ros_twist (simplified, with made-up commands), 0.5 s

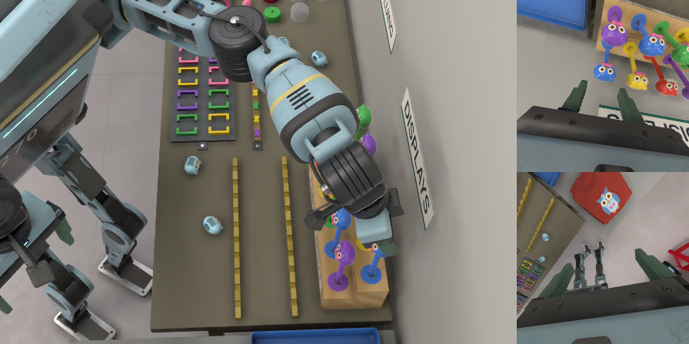R 370 -224 397, 0 0 -100, 0 -100 0, 110. L 733 164 272, 33 24 -91, -59 81 0, 55. Camera 810 -339 1206, -29 44 -85, 83 56 0

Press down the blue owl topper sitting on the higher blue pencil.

right_twist: {linear: {x: 0.000, y: 0.000, z: 0.000}, angular: {x: 0.00, y: 0.00, z: 0.00}}
right_gripper: {position: 0.110}
left_twist: {linear: {x: -0.004, y: -0.004, z: -0.080}, angular: {x: 0.00, y: 0.00, z: 0.00}}
left_gripper: {position: 0.055}
